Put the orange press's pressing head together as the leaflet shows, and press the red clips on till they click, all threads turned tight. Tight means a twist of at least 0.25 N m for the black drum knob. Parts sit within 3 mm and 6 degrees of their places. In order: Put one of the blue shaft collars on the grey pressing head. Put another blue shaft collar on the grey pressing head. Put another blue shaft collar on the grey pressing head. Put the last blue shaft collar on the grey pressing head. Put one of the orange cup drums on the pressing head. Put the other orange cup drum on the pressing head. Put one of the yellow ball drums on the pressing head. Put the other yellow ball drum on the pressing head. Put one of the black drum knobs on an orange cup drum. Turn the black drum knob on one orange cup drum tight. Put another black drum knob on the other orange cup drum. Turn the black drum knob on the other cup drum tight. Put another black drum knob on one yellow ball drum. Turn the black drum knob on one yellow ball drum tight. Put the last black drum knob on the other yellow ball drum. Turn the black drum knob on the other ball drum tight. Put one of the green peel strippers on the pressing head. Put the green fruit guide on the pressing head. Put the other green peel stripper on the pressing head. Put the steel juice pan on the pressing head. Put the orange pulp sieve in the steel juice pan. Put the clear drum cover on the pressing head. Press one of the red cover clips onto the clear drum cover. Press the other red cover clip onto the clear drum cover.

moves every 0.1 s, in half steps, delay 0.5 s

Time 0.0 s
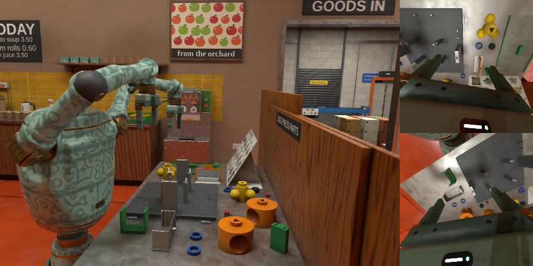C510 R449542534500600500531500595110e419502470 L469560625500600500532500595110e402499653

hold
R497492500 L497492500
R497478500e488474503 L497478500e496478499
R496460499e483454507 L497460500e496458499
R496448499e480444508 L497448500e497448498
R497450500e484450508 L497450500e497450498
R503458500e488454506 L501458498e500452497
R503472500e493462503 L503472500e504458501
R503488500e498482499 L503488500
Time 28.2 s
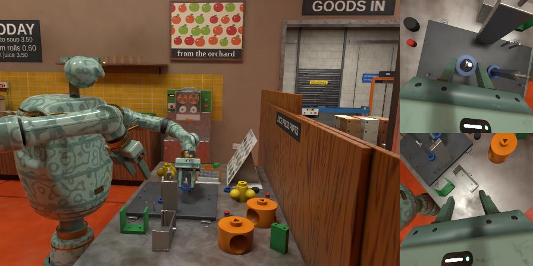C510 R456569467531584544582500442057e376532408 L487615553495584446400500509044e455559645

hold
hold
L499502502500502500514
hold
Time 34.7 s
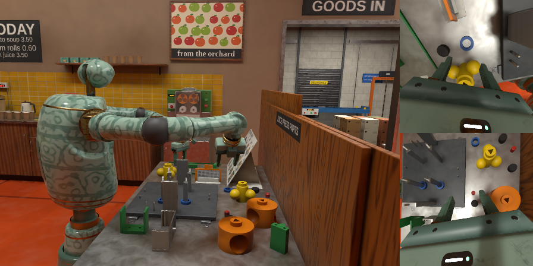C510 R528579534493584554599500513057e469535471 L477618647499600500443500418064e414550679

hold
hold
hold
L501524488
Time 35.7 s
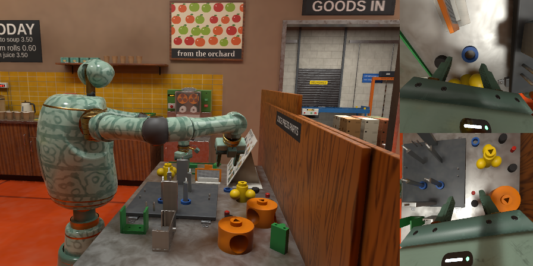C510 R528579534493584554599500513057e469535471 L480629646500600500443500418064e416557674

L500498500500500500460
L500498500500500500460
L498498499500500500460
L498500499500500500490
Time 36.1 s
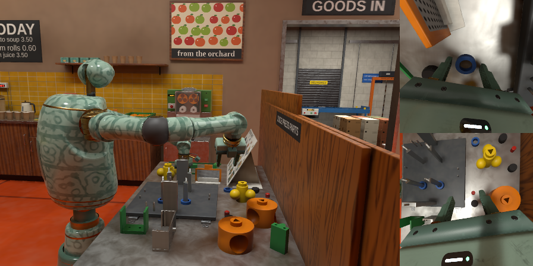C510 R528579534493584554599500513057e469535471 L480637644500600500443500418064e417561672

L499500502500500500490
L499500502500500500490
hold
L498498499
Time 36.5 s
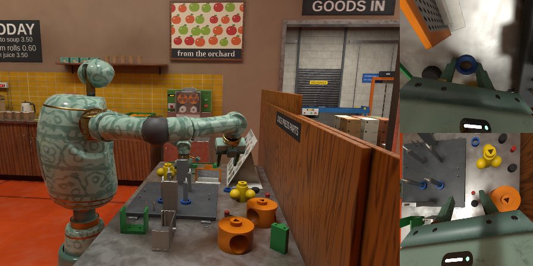C510 R528579534493584554599500513057e469535471 L480637644500600500443500418044e417561672

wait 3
L500500500
L500496500
L497474498500502500500
L495448494500504500500
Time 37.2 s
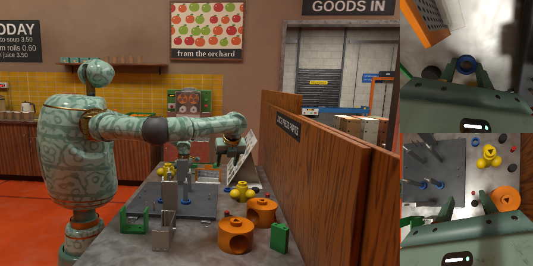C510 R528579534493584554599500513057e469535471 L480637644500600500443500418044e417561672

L485424484500510500500
L474412471500516500500
L463414456499522502500e491456523
L451428445499524502500
L440454432499522502500
L432476424499522502500
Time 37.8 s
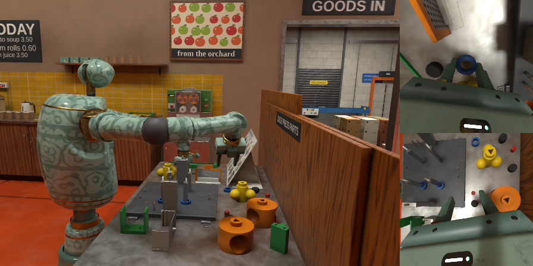C510 R528579534493584554599500513057e469535471 L479628643500600501440500420044e416556675

L428492418499522502500
L428498418499522502500
L428506418499522502500
L429514421499522502500
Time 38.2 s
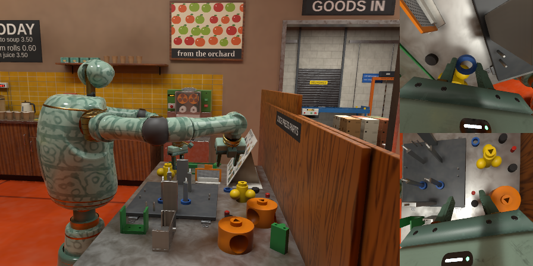C510 R528579534493584554599500513057e469535471 L469613632501600500428501431044e415548679

L432530426499522502500
L439542434500520500500
L456542451500516500500
L473534468500512500500
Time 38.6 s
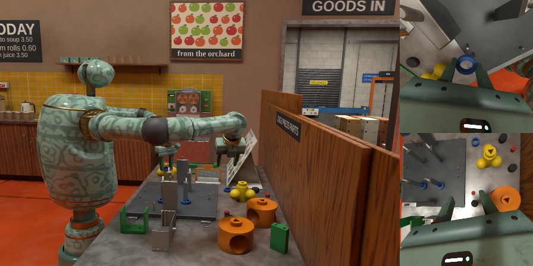C510 R528579534493584554599500513057e469535471 L454613615500600500418501443044e417548676

L486520485
hold
hold
hold
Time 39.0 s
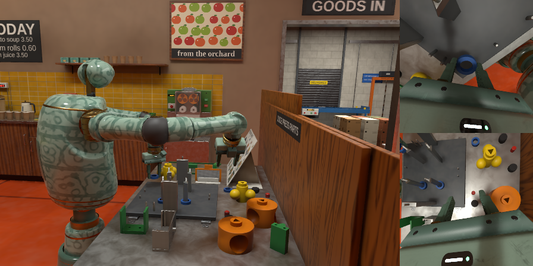C510 R528579534493584554599500513057e469535471 L443620602500600501411501455044e421553670

hold
hold
hold
hold
hold
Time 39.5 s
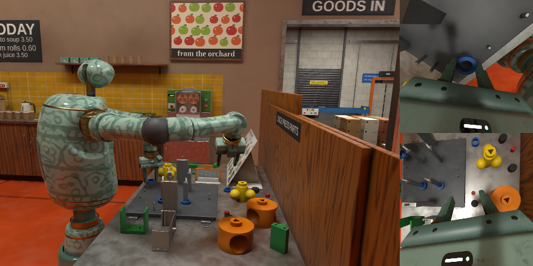C510 R528579534493584554599500513057e469535471 L441623600500600500409500458044e421555668

L499500502
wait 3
L499514494
L499528487
L499534487e499530487
L499528492
L498516496
L498506499500500500517
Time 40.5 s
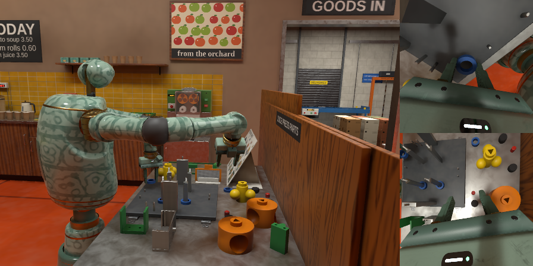C510 R528579534493584554599500513057e469535471 L441623600500600500409500458044e421556668

hold
hold
hold
L500500500498500499500
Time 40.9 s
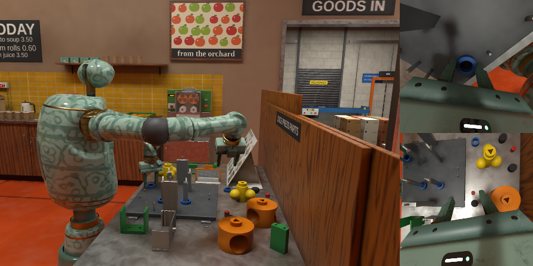C510 R528579534493584554599500513057e469535471 L441629598500600500409500458044e421561666

L500498500489500495500
L498496499478500489500
L498494499466500485500
L497494498457500481500
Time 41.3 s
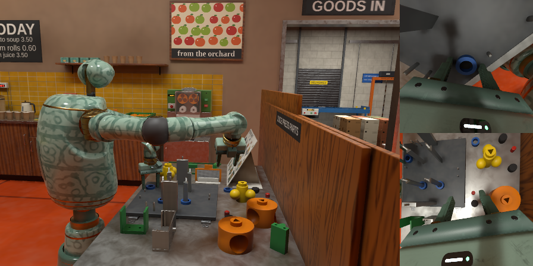C510 R528579534493584554599500513057e469535471 L441630598500600500409500458061e421561666

L498496496454500479500
L500496497452500478500
L498498499454500479500
L497500500457500481500
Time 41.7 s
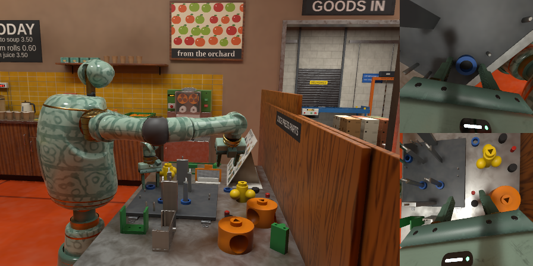C510 R528579534493584554599500513057e469535471 L441629597506599486409500458061e415564673

L497500500467500484500
L500500500477500488500
L500502500487500493500
L500502500496500499460
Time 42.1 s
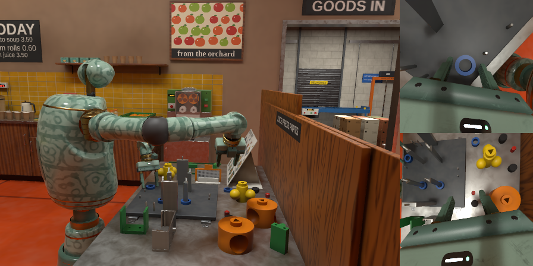C510 R528579534493584554599500513057e469535471 L441628597521587454409500458061e396574686

L500502500502500501460
L500502500502500501460
L498502499502500501490
L498502499500500500490
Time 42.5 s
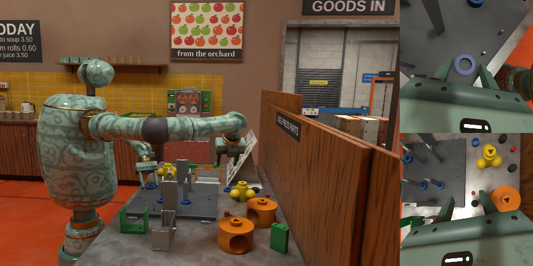C510 R528579534493584554599500513057e469535471 L441628597529574439409500458061e384578690

L498502499500500500490
hold
hold
hold
hold
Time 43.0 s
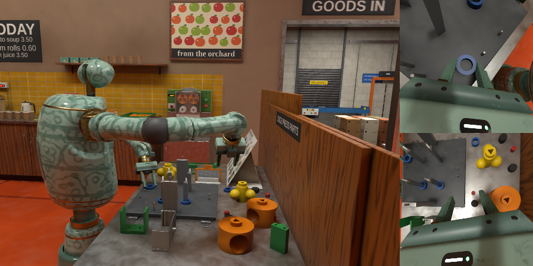C510 R528579534493584554599500513057e469535471 L441628597528574439409500458043e384578690

L501476498
L504448498502498501500
L508418499502492501500
L511400495500488500500
L514392495500486500500
L519392494500486500500
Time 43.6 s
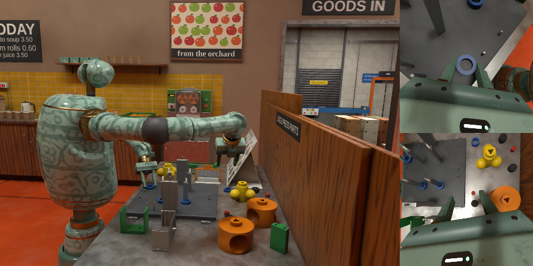C510 R528579534493584554599500513057e469535471 L441626597529574439409500457043e384578690

L537404487500484500500
L557422479500482500500
L577458472500484500500
L587492472501486498500
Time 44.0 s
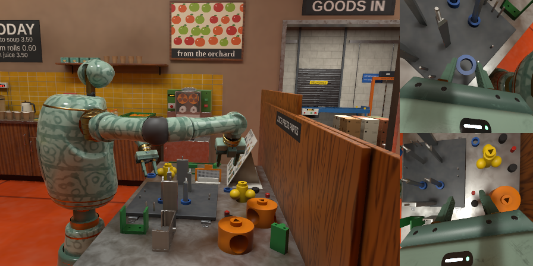C510 R528579534493584554599500513057e469535471 L443607597533574442413500451043e389570692

L571516477500488497500
L545522486500490497500
L520516492
hold
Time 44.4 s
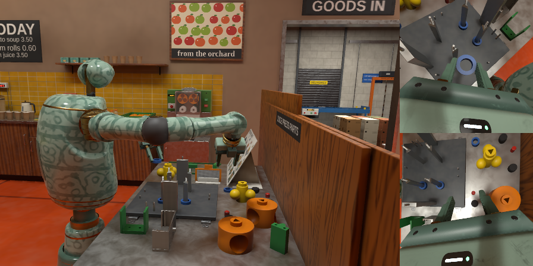C510 R528579534493584554599500513057e469535471 L454591593539575446419499441043e401563687

L500502500
hold
hold
hold
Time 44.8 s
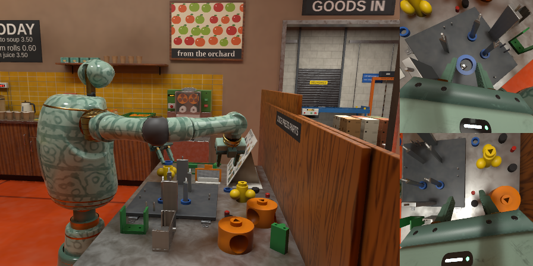C510 R528579534493584554599500513057e469535471 L465594590543574449423500436043e408566681

hold
L499520502
L499540502
L497546500
L497540500
L497542500
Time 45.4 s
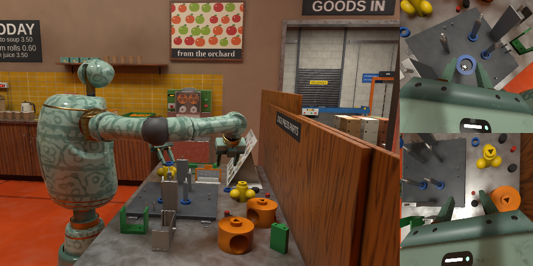C510 R528579534493584554599500513057e469535471 L465594590543574449423500436043e407566681

L499550502
L497560500
L497564500e487526493
L497566500
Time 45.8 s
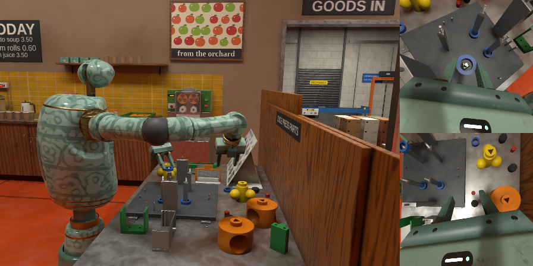C510 R528579534493584554599500513057e469535471 L465603590543574449423500436043e405571680

L497566500
L496556499
L496544499502502501500
L496526499
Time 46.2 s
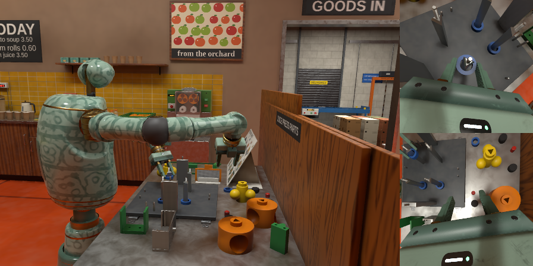C510 R528579534493584554599500513057e469535471 L465615590544574449424500435043e402577679

hold
L497504500500500500490
L497504500502500501490
L497504500502500501490
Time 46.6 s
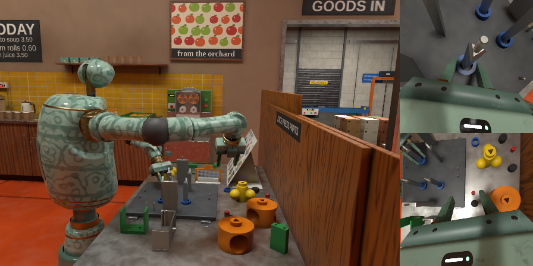C510 R528579534493584554599500513057e469535471 L465627590544574449424501435043e399582677

hold
hold
hold
L497504500502500501516
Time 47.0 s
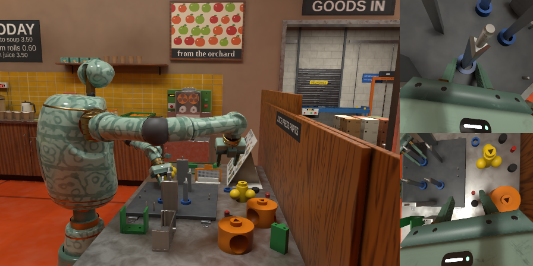C510 R528579534493584554599500513057e469535471 L465627590543574448423500436042e399583677

hold
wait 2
R501506513500506500500 L497490498
R504518535500516500500 L497464498
R508534560500526500503 L501430498
